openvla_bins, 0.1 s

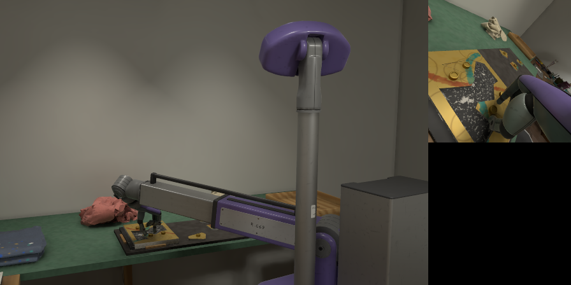R -253 348 1668, 3 99 12, 77 -10 63, 11, tips 15 26 122, 15 69 123, 6 36 86, -9 31 78, -18 32 69. Base. Camera 601, 0 -99 -12

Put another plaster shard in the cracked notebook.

133 124 134 128 127 129 22 128 131 127 128 126 128 128 128 128 128 128 128 128 128 128 128 128 128
